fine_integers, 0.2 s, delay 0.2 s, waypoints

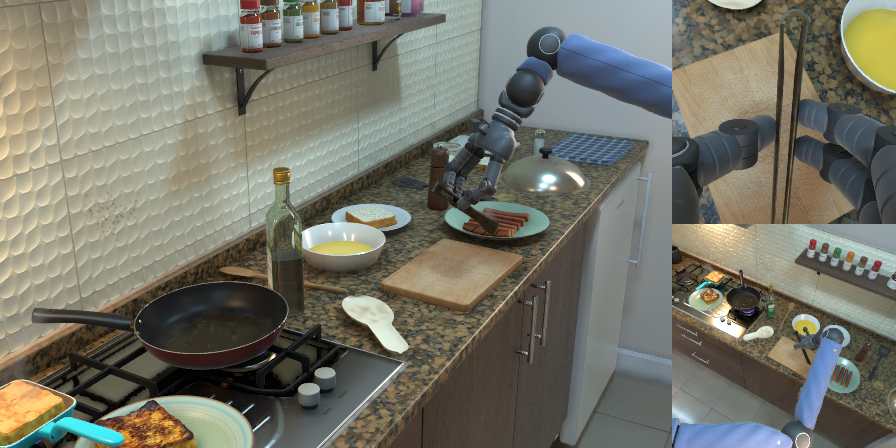R 838 -629 1067, 39 40 -83, 76 -65 5, 11, tips 0 -16 175, 15 17 177, -15 18 177. Base. Camera 490 946 1620, 35 -87 -36, -93 -37 -1
83835,-62868,106733,-25559,-12050,-8134,1062,0,-1590,17481,1517,1651,17687,-1517,1794,17722,0,0,0

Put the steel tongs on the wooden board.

84967,-59847,104036,-25235,-14297,-6051,0,0,-771,17214,1517,891,17397,-1517,1137,17462,-74,-1,2
